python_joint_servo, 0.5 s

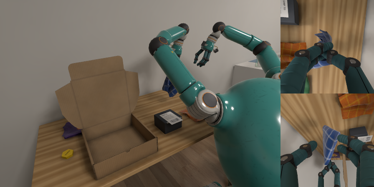R joints 138 64 -61 95 118 -86 -105, 495 -33 1103, 14 48 -86, -99 10 -11, 40, tips 0 -29 146, 12 28 146, -12 28 147. L joints 166 55 -104 83 -64 108 63, 518 159 1096, 12 31 -94, 97 15 17, 0, tips 0 -5 141, 12 3 144, -12 -8 147. Torso joints 325. Base. Camera -398 628 1362, 89 -25 -39, -30 -95 -9
right.servo_j([2.413, 1.121, -1.065, 1.659, 2.058, -1.495, -1.824])
right.gripper.move(0.040)
right.move_thumb(0.000, -0.029, 0.146)
right.move_index(0.012, 0.028, 0.146)
right.move_middle(-0.012, 0.028, 0.147)
left.servo_j([2.894, 0.962, -1.810, 1.442, -1.114, 1.885, 1.106])
left.gripper.move(0.000)
left.move_thumb(0.000, -0.005, 0.141)
left.move_index(0.012, 0.003, 0.144)
left.move_middle(-0.012, -0.008, 0.147)
torso.move(0.325)
base.move(0.000, 0.000, 0.000)

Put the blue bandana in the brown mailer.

right.servo_j([2.388, 1.142, -1.072, 1.789, 2.025, -1.365, -1.549])
right.move_thumb(0.000, -0.030, 0.146)
left.servo_j([2.894, 0.962, -1.810, 1.441, -1.114, 1.886, 1.105])
left.move_thumb(0.000, -0.024, 0.128)
left.move_index(0.012, 0.020, 0.134)
left.move_middle(-0.012, 0.013, 0.135)
